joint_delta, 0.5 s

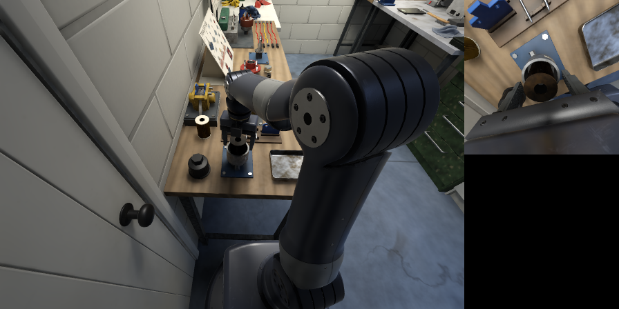R joints -18 23 89 0 69 -147, 454 130 107, -1 0 -100, -26 -97 0, 81. Torso joints 437. Base. Camera 17 154 597, 62 0 -78, 0 -100 0

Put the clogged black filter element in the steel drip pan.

R500502500499498500460 B500500500
